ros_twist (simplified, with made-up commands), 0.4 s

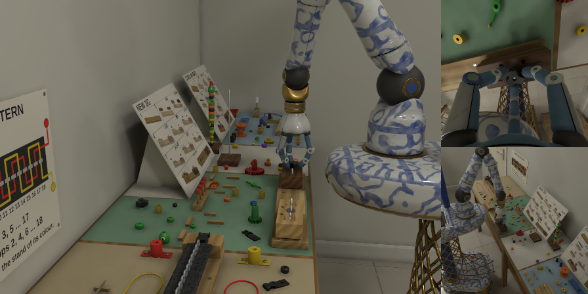R 317 -106 80, 0 0 -100, -69 -73 0, 31, tips 0 -24 147, 20 12 147, -20 11 147. Base. Camera 316 1234 503, 15 -95 -27, -99 -16 -1

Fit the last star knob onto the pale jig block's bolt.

twist: {linear: {x: 0.048, y: 0.031, z: 0.070}, angular: {x: -0.01, y: 0.00, z: 0.38}}
gripper: {position: 0.030}
thumb: {thumb_x: 0.000, thumb_y: 0.003, thumb_z: 0.002}
index: {index_x: 0.000, index_y: 0.000, index_z: 0.000}
middle: {middle_x: 0.000, middle_y: 0.000, middle_z: 0.000}
cmd_vel: {linear: {x: 0.000, y: 0.001}, angular: {z: 0.002}}
